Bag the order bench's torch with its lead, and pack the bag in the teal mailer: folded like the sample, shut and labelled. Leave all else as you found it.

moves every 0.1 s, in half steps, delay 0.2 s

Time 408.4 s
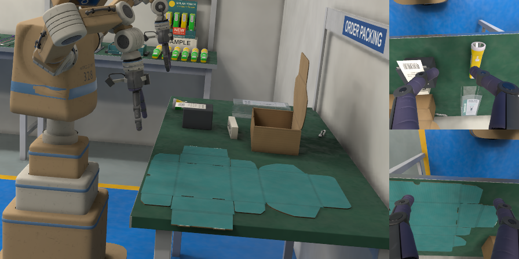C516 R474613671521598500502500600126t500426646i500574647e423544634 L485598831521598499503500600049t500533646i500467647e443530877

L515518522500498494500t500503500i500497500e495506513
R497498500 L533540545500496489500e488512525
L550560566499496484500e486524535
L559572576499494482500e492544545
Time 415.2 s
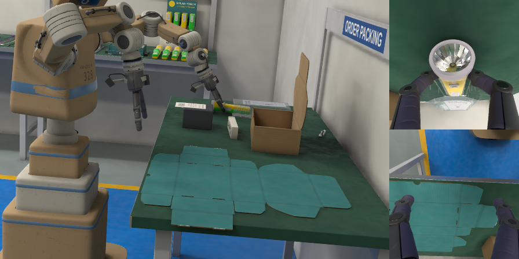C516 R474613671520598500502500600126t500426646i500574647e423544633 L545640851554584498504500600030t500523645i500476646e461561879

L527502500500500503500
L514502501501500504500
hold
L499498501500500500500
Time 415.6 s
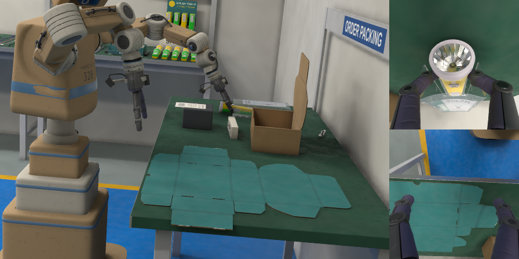C516 R474613671520598500502500600126t500426646i500574647e423544633 L553640850552585498504500600030t500523645i500476646e467563871

hold
hold
Lt500483494i500526490
Lt500494499i500509498
Lt500501500i500499500
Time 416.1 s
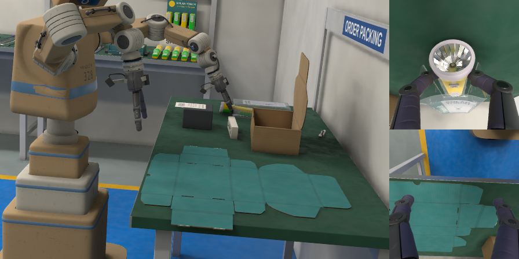C516 R474613671520598500502500600126t500426646i500574647e422544633 L553641850551586498504500600030t500523645i500476646e468564869

Lt500503500i500497500
Lt500505500i500495500
Lt500506500i500494500
Li500496500
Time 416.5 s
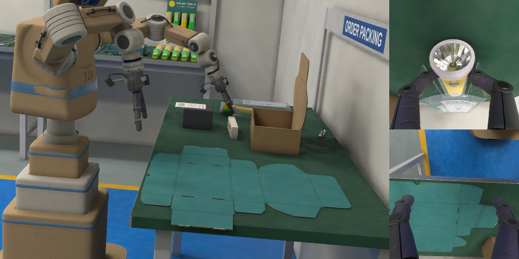C516 R474613671520598500502500600126t500426646i500574647e423544633 L553641850551586498504500600035t500526646i500474647e468564870

hold
L497496500
L493484501
L487468501500500497500
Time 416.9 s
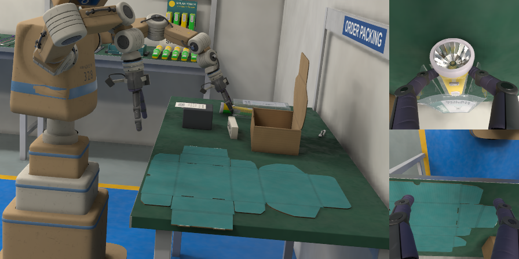C516 R474613671520598500502500600126t500426646i500574647e423544633 L553641850552586498504500600045t500531646i500469647e468564870

L482454501500500494500
L479448501499500493500
L483452502e484474515
L486462502500500497500e490478507
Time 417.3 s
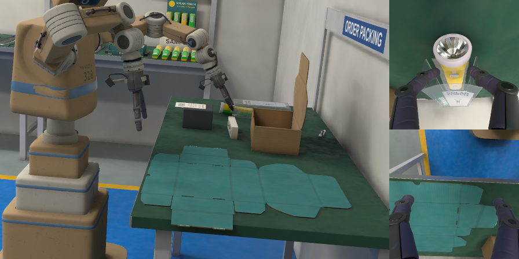C516 R474613671520598500502500600126t500426646i500574647e423544633 L552635850553585498504499600045t500531646i500469647e465560872

L492478500e496490501
L496492501e500498497
hold
hold
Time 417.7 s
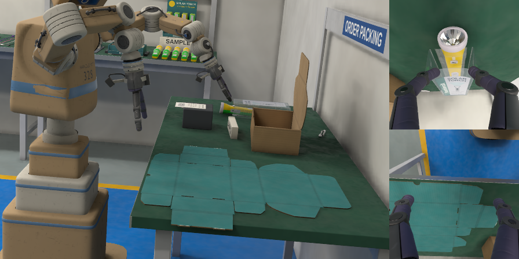C516 R474614671520598500502500600126t500426646i500574647e423544633 L549627850556583498504499600045t500531646i500469647e462556876

L486500499499500496500t500494500i500506500
L472504502499500493500t500488500i500512500
L460506504499500493500t500488500i500512500
L455508504499500490500t500488500i500512500
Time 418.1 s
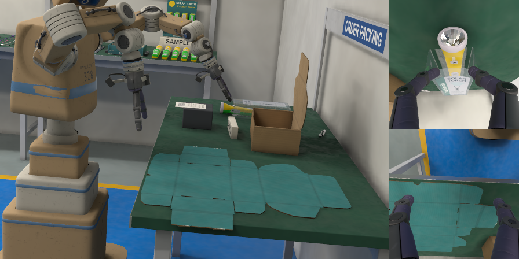C516 R474613671520598500502500600126t500426646i500574647e423544633 L548628850557582498504500600044t500530646i500470647e461556877

L450512502500500489500t500494500i500506500
L453516502499500490500t500494498i500510497
L466524501499502490500t500496500i500505500
L480534502499502490500t500496499i500507498
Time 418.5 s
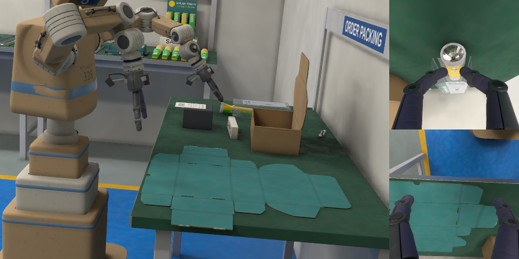C516 R474613671520598500502500600126t500426646i500574647e423544633 L539630851562578498504499600016t500516646i500483647e455558886

L493542501499500490500t500489496i500516493e497524508
L503540500499500490500t500498499i500503499
L517526498499500493500t500493497i500510496
L526514498499500496500t500503501i500497502
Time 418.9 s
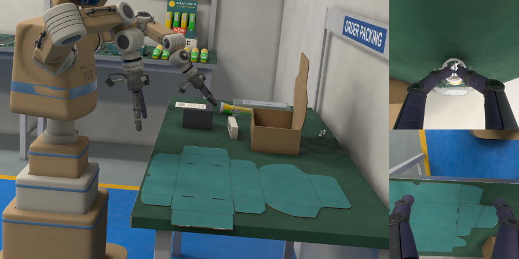C516 R474613671520598500502500600126t500426646i500574647e423544633 L535637851568573497504500600001t500510644i500492644e451563890

L530504497500500497500t500499500i500502500
L534498496t500505502i500494503
L533496497t500500501i500501500
L533496497t500502502i500495502
